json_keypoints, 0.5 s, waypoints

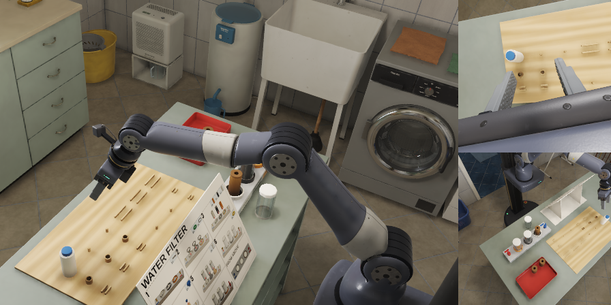R 760 138 281, 44 9 -90, 15 -99 -2, 58. Base. Camera 155 884 1198, 27 -72 -64, -90 -43 10
{"arm": {"points": [707.9, 127.3, 388.4, 754.5, 176.2, 281.9, 766.2, 99.4, 280.1]}, "base": [0.0, 0.0, 0.000]}

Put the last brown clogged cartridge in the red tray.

{"arm": {"points": [644.2, 7.5, 415.7, 693.3, 47.5, 306.6, 688.8, -30.1, 303.8]}}
